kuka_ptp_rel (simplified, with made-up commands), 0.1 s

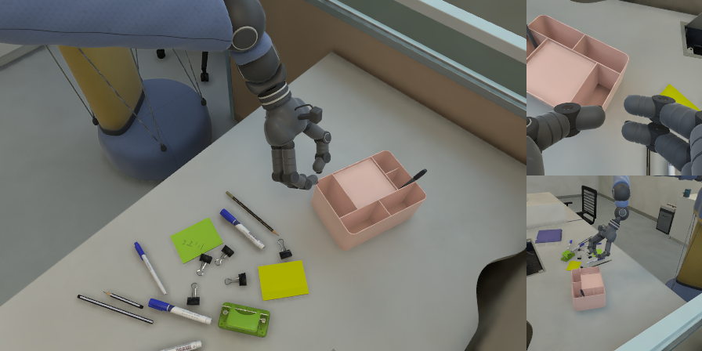R joints 98 78 -111 106 -56 -35 -132, 773 -690 158, 52 -35 -78, -48 -87 7, 17, tips 0 -21 159, 15 19 160, -15 19 160. Torso joints 688. Camera 734 -1124 817, -9 53 -84, 98 17 1

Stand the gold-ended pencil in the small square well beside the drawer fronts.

PTP_REL {A1 -0.09, A2 -0.61, A3 0.22, A4 -2.05, A5 -3.44, A6 3.98, A7 0.71}
GRIP(17.6)
